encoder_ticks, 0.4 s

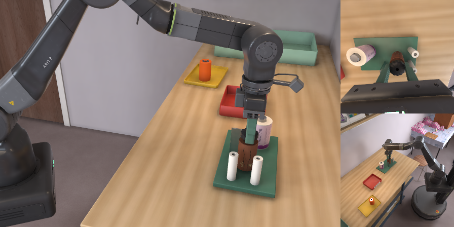R joints 14 50 53 0 77 -164, 664 -223 901, 0 0 -100, -50 -86 0, 40. Torso joints 362. Base. Camera 253 -861 1372, 26 83 -49, 95 -30 0
2212,2620,2646,2047,2924,180,40,362,0,0,2048

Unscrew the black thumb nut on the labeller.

2212,2622,2647,2048,2923,149,55,361,0,0,2048
